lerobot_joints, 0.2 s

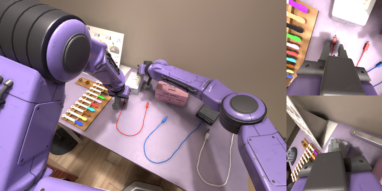R joints 90 -3 71 50 -86 -24 49, 708 152 109, 59 58 -56, 47 -81 -35, 0. L joints 141 -14 -1 109 36 -22 -13, 529 203 45, 26 0 -97, -1 -100 0, 30. Torso joints 694. Base. Camera 124 14 605, 62 12 -77, 19 -98 0
{"right_j1.pos": 90.4, "right_j2.pos": -2.8, "right_j3.pos": 70.9, "right_j4.pos": 49.8, "right_j5.pos": -86.3, "right_j6.pos": -23.7, "right_j7.pos": 48.6, "right_grip.pos": 0, "left_j1.pos": 141.2, "left_j2.pos": -14.1, "left_j3.pos": -1.4, "left_j4.pos": 108.9, "left_j5.pos": 36.1, "left_j6.pos": -22.2, "left_j7.pos": -13.3, "left_grip.pos": 32, "t1.pos": 693.8, "forward.pos": 0.0, "left.pos": 0.0, "turn_left.pos": 0.0}

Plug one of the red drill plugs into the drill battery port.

{"right_j1.pos": 90.5, "right_j2.pos": -2.7, "right_j3.pos": 70.8, "right_j4.pos": 50.1, "right_j5.pos": -86.4, "right_j6.pos": -23.6, "right_j7.pos": 48.8, "right_grip.pos": 0, "left_j1.pos": 137.1, "left_j2.pos": -13.6, "left_j3.pos": -1.6, "left_j4.pos": 106.5, "left_j5.pos": 35.6, "left_j6.pos": -20.0, "left_j7.pos": -14.2, "left_grip.pos": 28, "t1.pos": 693.8, "forward.pos": 0.2, "left.pos": 0.0, "turn_left.pos": 0.0}
